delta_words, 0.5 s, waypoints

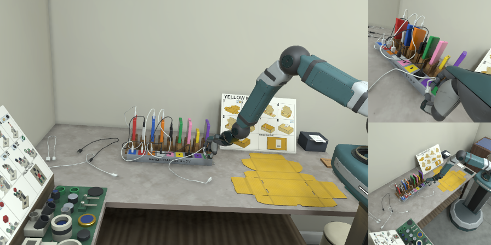R 160 646 1245, -32 95 -5, -32 -6 95, 3, tips 19 35 107, 18 61 108, 7 45 62. Base. Camera 707, 4 37 93, 100 -10 0

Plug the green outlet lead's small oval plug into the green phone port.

R right 4 away 37 tipnear 5 cw 16 tipleft 13 close 3t503526480i506475482m500500501 B500500500
